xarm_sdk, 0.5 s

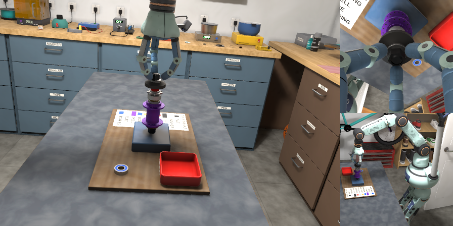R 562 96 1066, -1 0 -100, 28 -96 0, 26, tips 0 -21 146, 18 10 146, -18 11 147. Base. Camera 606 -622 1271, 0 92 -40, 99 4 9
arm.set_servo_cartesian([562.1, 95.7, 1066.0, 179.9, 0.5, 16.2])
arm.set_gripper_position(156)
arm.move_thumb(0.0, -21.2, 146.3)
arm.move_index(18.1, 10.4, 146.3)
arm.move_middle(-18.3, 10.6, 146.7)
base.move(0.0, 0.0, 0.0)

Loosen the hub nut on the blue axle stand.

arm.set_servo_cartesian([561.7, 95.4, 1066.0, 179.6, 0.0, -31.9])
arm.set_gripper_position(90)
arm.move_thumb(0.0, -14.0, 146.3)
arm.move_index(16.8, 9.2, 146.5)
arm.move_middle(-10.7, 5.8, 146.4)
